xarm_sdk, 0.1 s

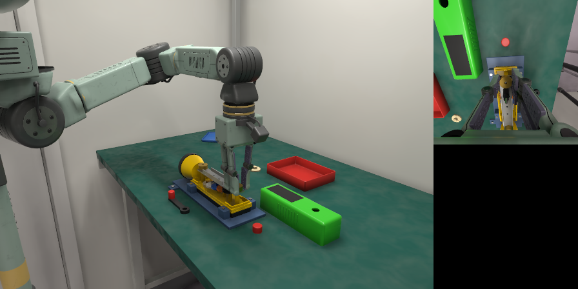R 483 -368 82, 1 0 -100, -93 36 -1, 22. Base. Camera -29 -739 376, 73 61 -31, 64 -77 -2
arm.set_servo_cartesian([482.9, -367.7, 82.3, -179.7, 0.1, -111.0])
arm.set_gripper_position(158)
base.move(0.0, 0.0, 0.0)

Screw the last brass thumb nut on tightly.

arm.set_servo_cartesian([481.1, -368.0, 82.4, -179.7, 0.1, -123.3])
arm.set_gripper_position(264)
base.move(0.0, -0.1, 0.0)
